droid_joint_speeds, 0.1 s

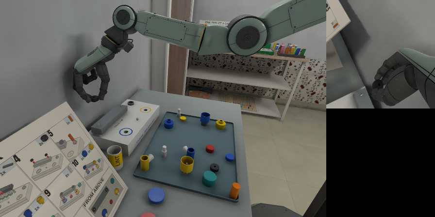R joints 4 54 46 18 -67 -30, 876 21 1004, 0 0 -100, 91 41 0, 20, tips 20 36 149, 30 75 150, 9 74 150, -14 51 67. Torso joints 707. Base. Camera 581 572 1291, 10 -87 -49, -99 -13 4

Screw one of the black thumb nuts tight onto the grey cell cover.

[0.00, -0.02, 0.00, 0.00, 0.02, -0.01, 0.96, 0.000, 0.000, 0.000, 0.000, 0.000, 0.000, 0.000, 0.000, 0.000, 0.000, 0.000, 0.000, -0.080, 0.000, 0.000, 0.00]
